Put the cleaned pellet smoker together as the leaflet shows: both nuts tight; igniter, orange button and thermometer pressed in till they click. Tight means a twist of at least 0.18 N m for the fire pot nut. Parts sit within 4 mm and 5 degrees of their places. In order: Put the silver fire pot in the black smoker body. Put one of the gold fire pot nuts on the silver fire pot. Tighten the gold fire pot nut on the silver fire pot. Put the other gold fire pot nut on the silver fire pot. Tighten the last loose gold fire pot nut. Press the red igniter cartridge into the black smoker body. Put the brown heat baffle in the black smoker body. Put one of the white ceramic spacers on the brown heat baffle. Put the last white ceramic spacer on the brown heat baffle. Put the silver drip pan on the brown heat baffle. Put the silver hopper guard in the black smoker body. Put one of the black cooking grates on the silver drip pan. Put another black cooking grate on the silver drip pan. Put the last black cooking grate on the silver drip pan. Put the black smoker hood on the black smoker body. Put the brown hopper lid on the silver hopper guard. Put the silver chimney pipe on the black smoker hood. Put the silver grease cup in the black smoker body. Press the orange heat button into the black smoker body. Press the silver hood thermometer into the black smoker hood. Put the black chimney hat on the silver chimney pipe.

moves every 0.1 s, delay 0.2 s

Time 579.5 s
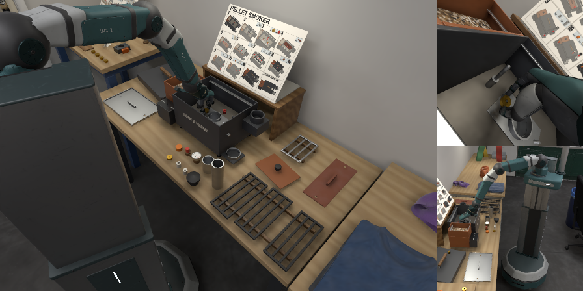C545 R489707518500600500555500583016t511525624i520566625m507545569e450580452

Rt506513499i496487497
Rt512516498i492484495
R501500500t515511499i493488496
Ri494490496
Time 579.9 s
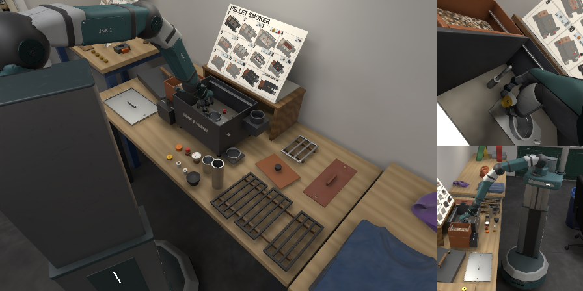C545 R488707518500600500555500583003t501533624i529556624m507545569e450580453

Rt514511497
Ri494489495
Rt513514495
Rt513515495i494489494
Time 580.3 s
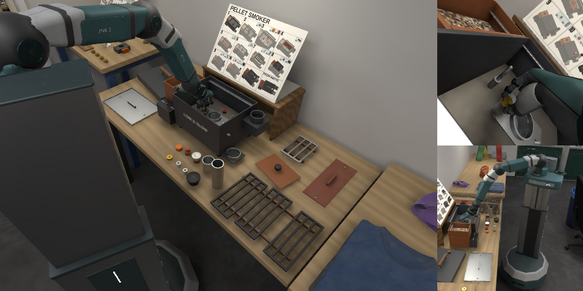C545 R488707518500600500555500584004t506531625i526556625m507545569e449580453

Rt513516495
Rt513517495i495489495
Rt506515495
R507499497t498496500i496506501
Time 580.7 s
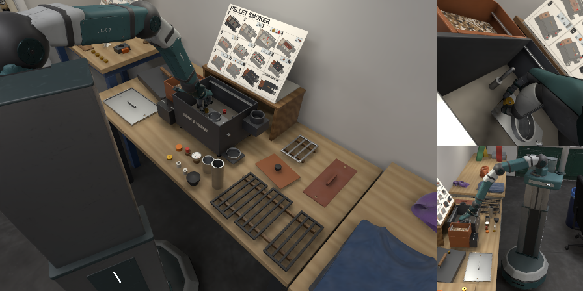C545 R487707518500600500554500584004t516532624i520556624m507545569e449580453

Rt494488501i498509501
Rt492487501i499510501
R502500497t489493500i502505500
Rt489499500i508501500
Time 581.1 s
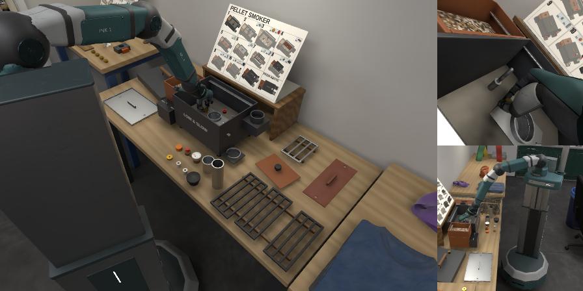C545 R488707518500600500555500584007t523532623i516562625m507545569e449580453

Rt486504500i513496500
R498500500t486507500i513493500
Rt492508500i507492500
Rt502511500i499489498
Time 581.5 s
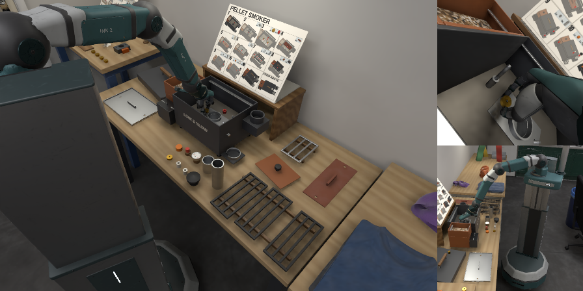C545 R489707517500600500555500583015t508526624i523566625m507545569e450580452

Rt511515499i493485496
R501500500t513516497i492485494
Rt514510498i494490496
Ri494490496
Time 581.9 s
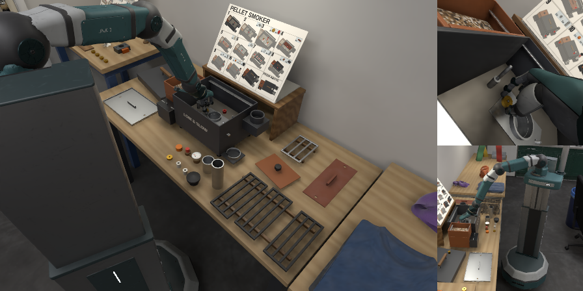C545 R488707517500600500555500583001t501534624i528555624m507545569e450580453

Rt514511497i494490495
Rt513513496i494490495
Rt513514495i494489494
Rt513515495i494489495
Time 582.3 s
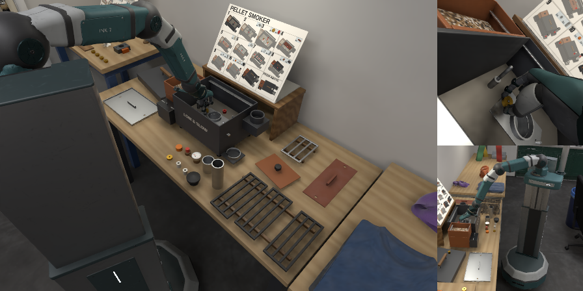C545 R487707518500600500555500584004t506531624i525556624m507545569e449580453

Rt513516495
R506499498t508515495
R507499497i498490496
Rt494489502i496509502
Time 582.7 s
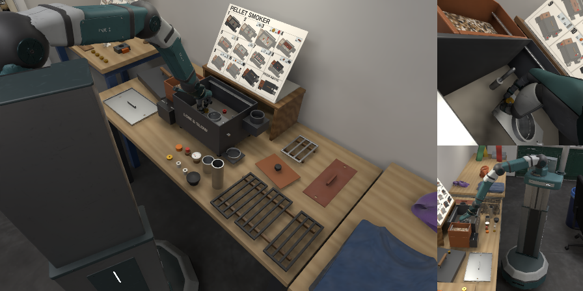C545 R486707519500600500554500584000t520536623i519555624m507545569e449580453

Rt493484503i497513502
Rt492485502i499511501
Rt487494500i505504500
R499501500t486501500i511498500
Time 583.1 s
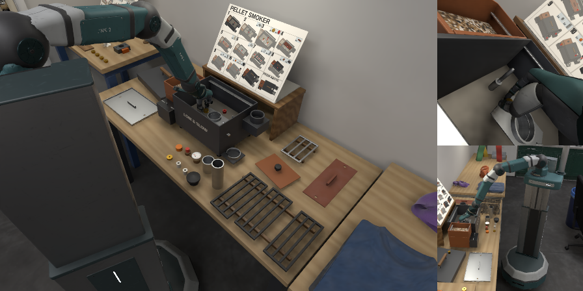C545 R488707518500600500555500584012t519528624i516565625m507545569e450580452

R497500501t485506500i514494500
Rt489508500i510493500
R500500500t498510500i502491499
Rt508514499i495487497
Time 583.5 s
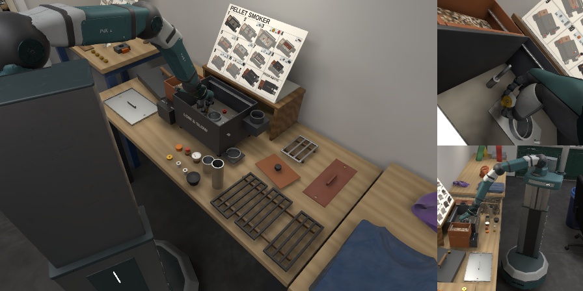C545 R488707518500600500555500583013t505527624i526564625m507545569e450580453

R500500500t513516497i492484494
Rt515511499i494489496
R501500501
Rt513510498
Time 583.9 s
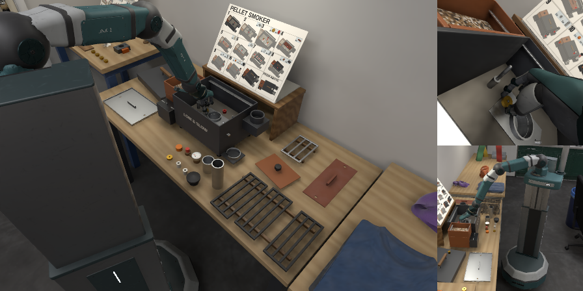C545 R488707517500600500555500583001t502534624i528555624m507545569e450580453

Ri495490496
Rt512512497
Ri495490495
hold
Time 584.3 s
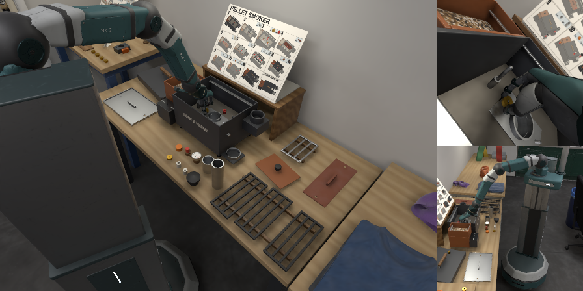C545 R488707518500600500555500584004t505532625i526556625m507545569e449580453

R502500500
hold
Rt499501499i500503500
Rt497498499i502506500
Rt497497499
Rt497499500i503503501
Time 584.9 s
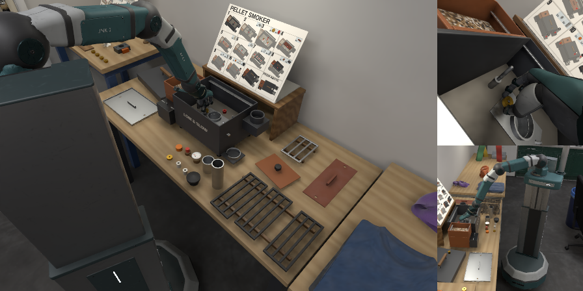C545 R487707518500600500555500584006t505531624i525558624m507545569e449580453

Rt497501500i503500501
Rt497503500i504498500
Rt497503500i503497500
Rt500505500i500495499
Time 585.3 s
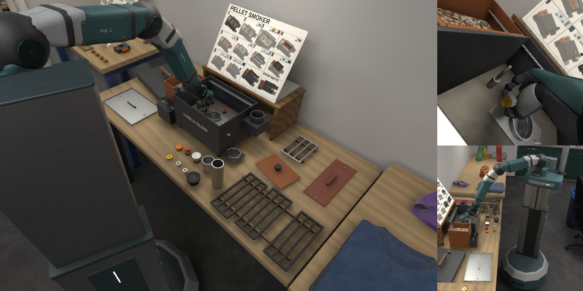C545 R488707518500600500555500583009t501529624i529562625m507545569e450580453

Rt506510500i495490498
Rt512515498i492485495
Rt516511499i493488496
hold
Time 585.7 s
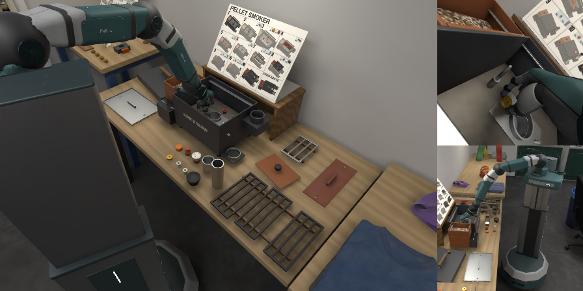C545 R488707517500600500555500583002t501534624i529556625m507545569e450580453

hold
Rt511511498
Ri495489496
hold
Rt511512498
hold
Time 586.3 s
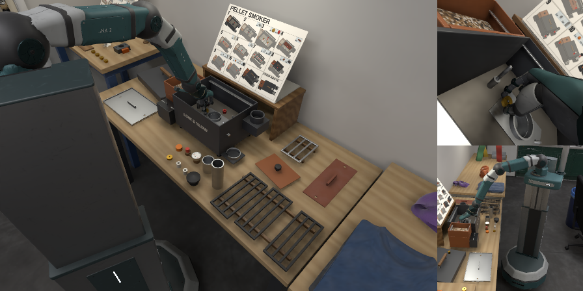C545 R488707518500600500555500584004t505532625i527556625m507545569e450580453

hold
Rt508516496i495487494
Rt504511497i497492496
Rt497503499i501500499
Rt494499499i504505500
Rt497497499i502506500
Rt503495499i496508500
Rt511494500i490507500
Rt513494500i487506500
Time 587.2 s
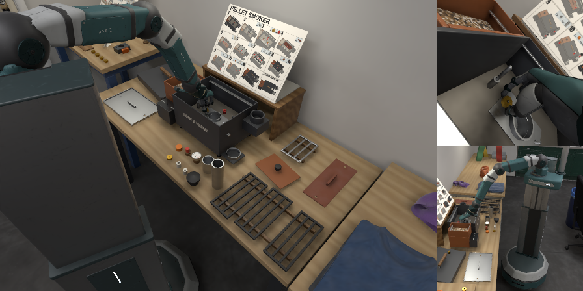C545 R488707518500600500555500583007t500530624i530561625m507545569e450580453

Rt499501500i501499500
Rt502500501i498501501m500499503
Rt504500501i497502501m499499505
Rt507502500i493505500
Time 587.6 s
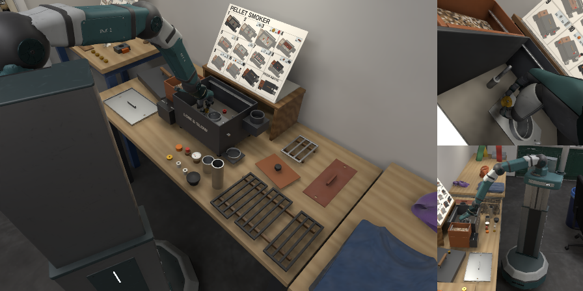C545 R488707518500600500555500583015t509526624i522566625m507545569e450580453

Rt505508500i496498500
Rt502507500i498496500
Rt501501500i499496500
Ri500495500
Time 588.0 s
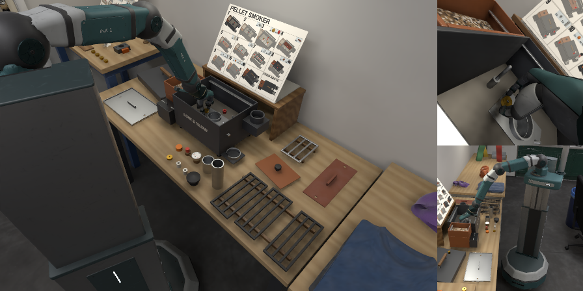C545 R488707517500600500555500583013t514528625i516568625m506544574e450580453

Rt501508498i500495499
Rt501515496i501490497m500500497
Rt502521494i502486495
Rm500500497
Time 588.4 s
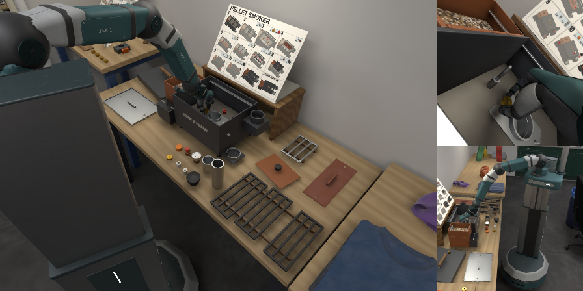C545 R488707518500600500555500583011t515528625i515565626m506544574e450580453

Rm500500497
Rt501518495m500500497
Rm500500497
hold
Rm500500497
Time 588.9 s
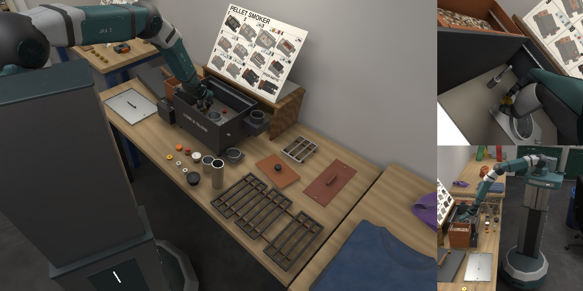C545 R488707518500600500555500583010t515530625i515564625m506544569e450580453

hold
hold
Rm500500497
hold
hold
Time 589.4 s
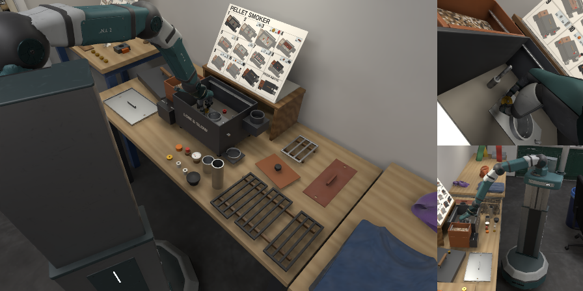C545 R488707518500600500555500583010t515530625i515564625m506544565e450580453

Rm500501499
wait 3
Rt501514496m500500501
Rt500500499i500500499m500500502
Rt499495500i500505500m500500503
Rt495497500i504504500
Rt490500500i510501500m500500502
